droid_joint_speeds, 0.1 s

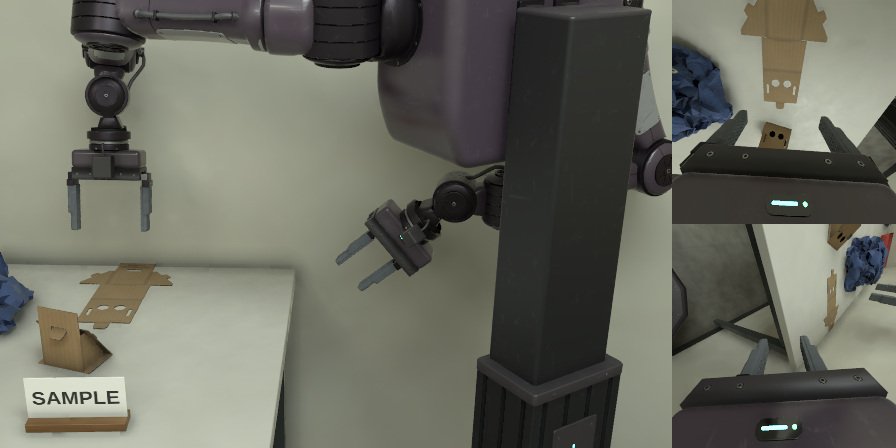R joints -3 31 -86 122 41 -41 89, 241 87 97, 51 54 -67, 46 48 74, 45. L joints 91 48 -112 71 -83 5 78, 500 401 152, -19 12 -97, -56 -83 0, 104. Torso joints 863. Base. Camera -823 787 660, 79 -49 -36, -52 -85 1

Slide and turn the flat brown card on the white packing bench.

[-0.01, 0.01, -0.01, 0.01, 0.01, 0.01, 0.00, 0.59, 0.01, 0.01, 0.00, 0.03, -0.01, -0.01, 0.02, 0.05, 0.000, 0.027, -0.004, 0.00]
